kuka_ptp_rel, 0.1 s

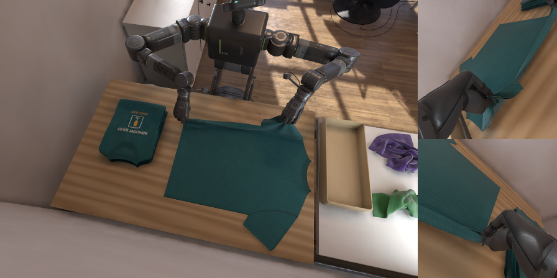R joints 103 47 -95 121 -124 75 -104, 501 -144 66, 0 0 -100, 100 6 0, 0, tips 14 39 125, 22 50 125, 5 50 125, -12 47 122, -28 49 109. L joints 88 88 -62 126 88 -70 20, 417 332 152, 0 0 -100, -94 34 0, 0, tips 13 -39 124, 22 -51 126, 2 -48 125, -12 -47 122, -28 -49 109. Torso joints 191. Base. Camera 1002 131 1070, -38 -12 -92, -27 96 -1

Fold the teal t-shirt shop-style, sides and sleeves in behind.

R: PTP_REL {A1 0.02, A2 0.18, A3 0.02, A4 0.12, A5 0.03, A6 -0.01, A7 -0.06}
L: PTP_REL {A1 -0.02, A2 0.16, A3 0.03, A4 0.30, A5 0.00, A6 0.04, A7 0.18}
